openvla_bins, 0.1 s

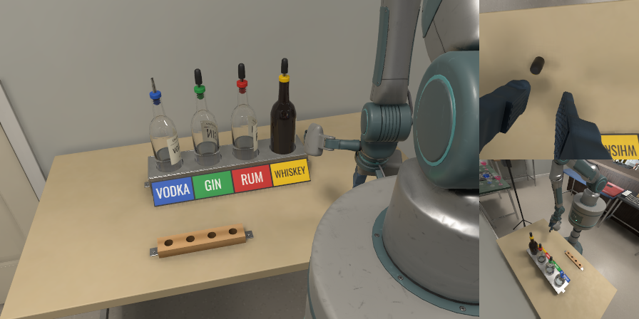R 286 80 903, 6 60 80, -99 -9 14, 33. Base. Camera 717, -5 -80 -60

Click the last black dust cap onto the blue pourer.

132 132 128 128 129 129 94 128 128 128
